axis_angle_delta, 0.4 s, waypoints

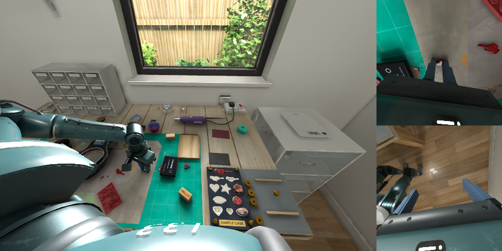R 267 -461 213, -2 0 -100, 31 -95 -1, 110. L 314 364 13, -2 1 -100, -2 100 1, 17. Base. Head 28 40. Camera 104 38 547, 68 36 -64, 46 -89 0

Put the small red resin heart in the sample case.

right position: 0.0 0.1 0.1; rotation: -0.75 0.66 -0.07 0.1
left position: 0.0 0.1 2.0; rotation: 0.83 0.27 0.50 0.2; gripper: 1.1
base: 0.0 0.0 0.0
head: -0.2 0.0
